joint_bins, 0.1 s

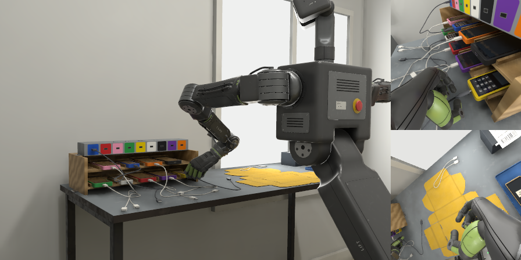R joints 108 79 -104 76 -54 78 -120, 472 -421 265, -4 91 -42, 55 -33 -77, 8, tips 17 31 107, 18 64 108, 7 43 74, -10 40 66, -22 39 59. L joints 87 16 -122 90 -124 93 4, 530 159 26, 46 1 -89, 0 -100 -1, 6, tips 18 -32 107, 18 -62 108, 6 -44 75, -10 -40 66, -21 -39 59. Torso joints 422. Base. Camera -751 1048 303, 82 -57 -5, -57 -82 1

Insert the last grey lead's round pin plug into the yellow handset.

128 128 128 128 128 128 128 22 128 128 128 128 128 128 128 128 128 128 128 128 128 128 128 128 128 128 128 128 128 128 15 128 128 128 128 128 128 128 128 128 128 128 128 128 128 128 128 128 128 128
